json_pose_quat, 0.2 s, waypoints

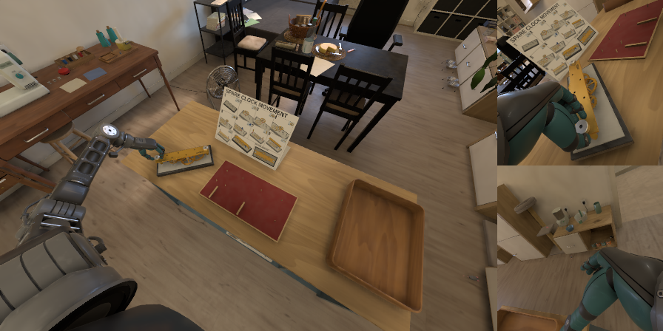R 255 -553 292, 78 25 -57, 9 -95 -29, 96, tips 15 -12 123, 21 106 124, 4 106 125, -13 107 122. L 324 699 89, -1 -1 -100, -87 49 1, 26, tips 15 -26 124, 24 -67 125, 6 -68 125, -10 -42 56. Base. Head 36 59. Camera 215 40 786, 42 31 -85, 59 -81 0
{"right": {"position": [0.255, -0.553, 0.292], "rotation": [0.151, -0.886, 0.022, -0.437], "gripper": 0.096, "thumb": [0.015, -0.012, 0.123], "index": [0.021, 0.106, 0.124], "middle": [0.004, 0.106, 0.125], "ring": [-0.013, 0.107, 0.122]}, "left": {"position": [0.324, 0.699, 0.089], "rotation": [0.008, 0.503, -0.864, 0.000], "gripper": 0.026, "thumb": [0.015, -0.026, 0.124], "index": [0.024, -0.067, 0.125], "middle": [0.006, -0.068, 0.125], "ring": [-0.010, -0.042, 0.056]}, "base": [0.000, 0.000, 0.000], "head": [0.629, 1.024]}

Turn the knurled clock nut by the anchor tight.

{"right": {"position": [0.254, -0.553, 0.293]}, "left": {"position": [0.323, 0.699, 0.090], "rotation": [0.003, 0.700, -0.714, 0.002], "gripper": 0.033, "thumb": [0.015, -0.022, 0.124], "index": [0.024, -0.070, 0.125], "middle": [0.006, -0.071, 0.125], "ring": [-0.010, -0.040, 0.062]}, "head": [0.628, 1.024]}
